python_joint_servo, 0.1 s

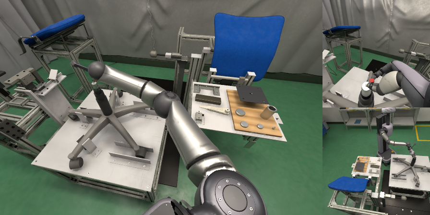R joints 86 20 106 54 41 59 -77, 762 -90 183, 50 44 -75, 66 -75 0, 3, tips 12 27 104, 13 48 106, 5 38 53, -8 35 47. Torso joints 609. Base. Head -35 48. Camera 116 -46 580, 55 -38 -74, -57 -82 0
arm.servo_j([1.494, 0.351, 1.844, 0.937, 0.724, 1.028, -1.336])
arm.gripper.move(0.003)
arm.move_thumb(0.012, 0.027, 0.104)
arm.move_index(0.013, 0.048, 0.106)
arm.move_middle(0.005, 0.038, 0.053)
arm.move_ring(-0.008, 0.035, 0.047)
torso.move(0.609)
base.move(0.000, 0.000, 0.000)
head.move(-0.612, 0.838)

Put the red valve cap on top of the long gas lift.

arm.servo_j([1.499, 0.321, 1.840, 0.897, 0.724, 1.018, -1.341])
arm.gripper.move(0.000)
arm.move_thumb(0.013, 0.036, 0.102)
arm.move_index(0.014, 0.040, 0.102)
arm.move_middle(0.005, 0.037, 0.053)
